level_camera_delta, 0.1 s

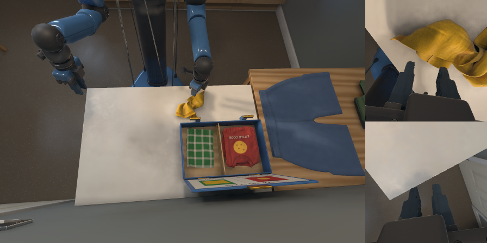R -353 675 350, 1 98 -21, -19 -20 -96, 20. L 135 880 467, -1 100 0, -57 0 -82, 34. Base. Camera 947, 7 95 31, 100 -7 0

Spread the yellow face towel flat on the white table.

R500500500 L504499502500515499500 B500500500
